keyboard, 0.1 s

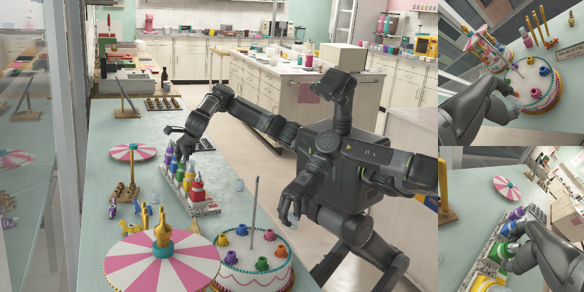R -109 617 1462, 0 100 0, -39 0 92, 48, tips 15 15 125, 24 78 125, 6 78 125, -10 41 60, -22 40 55. L 223 560 980, 0 100 0, 78 0 62, 26, tips 15 -26 124, 23 -67 125, 6 -68 125, -10 -43 56, -22 -41 51. Base. Camera 724, 2 35 94, 100 -5 0

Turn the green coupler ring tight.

R> a1 r1 q11 ring 0 1 2 L> x15
